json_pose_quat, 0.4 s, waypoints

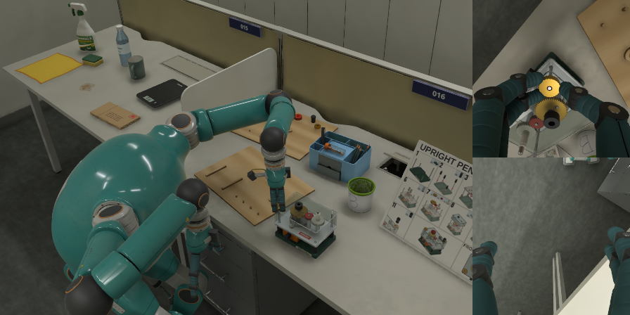R 343 -265 225, 0 0 -100, 0 100 0, 126, tips 0 -75 146, 12 74 147, -12 74 147. L 444 102 131, 6 -2 -100, -23 97 -3, 17, tips 0 17 145, 12 -17 146, -12 -16 146. Base. Camera 731 -1062 1196, -27 76 -59, 96 28 -7
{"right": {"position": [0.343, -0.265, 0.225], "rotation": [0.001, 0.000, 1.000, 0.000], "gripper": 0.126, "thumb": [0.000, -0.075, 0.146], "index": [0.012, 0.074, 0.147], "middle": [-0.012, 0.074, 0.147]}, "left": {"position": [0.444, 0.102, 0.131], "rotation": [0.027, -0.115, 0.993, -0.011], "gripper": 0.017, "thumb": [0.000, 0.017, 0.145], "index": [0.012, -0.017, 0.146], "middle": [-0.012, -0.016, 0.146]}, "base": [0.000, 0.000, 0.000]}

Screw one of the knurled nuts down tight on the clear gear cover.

{"left": {"rotation": [0.027, -0.116, 0.993, -0.011], "gripper": 0.022, "thumb": [0.000, 0.020, 0.145], "index": [0.012, -0.020, 0.146], "middle": [-0.012, -0.019, 0.146]}}
